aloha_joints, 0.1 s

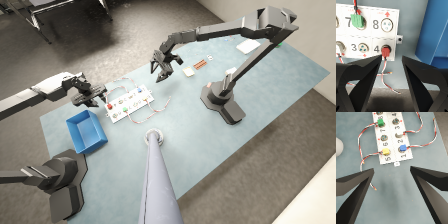R joints 46 -6 118 28 49 122, 275 -147 147, 0 51 -86, 100 -2 -1, 66. L joints 52 7 106 0 67 59, 289 176 96, 0 1 -100, -13 99 1, 36. Camera -110 -26 642, 32 -17 -93, -46 -89 0
[0.910, 0.129, 1.845, -0.001, 1.174, 1.038, 0.55, 0.794, -0.105, 2.052, 0.496, 0.856, 2.124, 1.00]

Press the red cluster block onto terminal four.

[0.910, 0.101, 1.847, -0.001, 1.200, 1.038, 0.54, 0.794, -0.105, 2.052, 0.496, 0.856, 2.124, 1.00]
